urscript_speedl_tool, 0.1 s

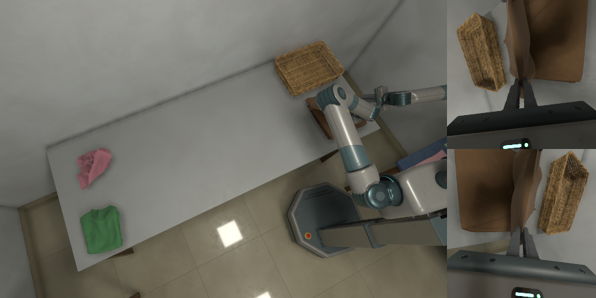R 886 1348 815, -25 82 51, -36 -57 74, 8. L 710 1347 730, -24 83 51, 36 56 -74, 10. Base. Camera 1519, 3 94 33, 100 -3 0

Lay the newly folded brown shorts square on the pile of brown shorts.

speedl(in_tool([0.001, -0.004, -0.003, 0.00, 0.00, 0.00]), a=5) # right
rq_move(246) # right
speedl(in_tool([0.000, 0.000, 0.000, 0.00, 0.00, 0.00]), a=5) # left
rq_move(244) # left
set_base([0.000, 0.000, 0.00])
